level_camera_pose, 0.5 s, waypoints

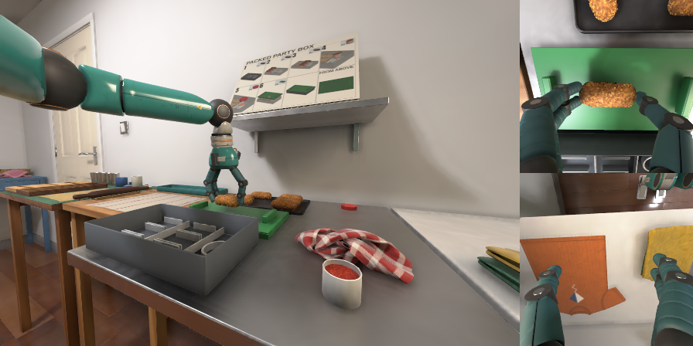R 566 -73 -29, 0 100 0, -91 0 40, 126, tips 0 -75 146, 12 74 147, -12 74 147. L -96 106 499, 5 99 12, 89 1 -46, 74, tips 0 49 146, 12 -42 147, -12 -43 147. Base. Head 24 4. Camera 163, 0 7 100, 100 0 0
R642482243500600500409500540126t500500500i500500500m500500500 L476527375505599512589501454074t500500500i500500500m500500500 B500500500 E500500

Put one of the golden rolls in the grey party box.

R641482243500600500409500540126 L461518357505599512589501454057t500493500i500506500m500505500
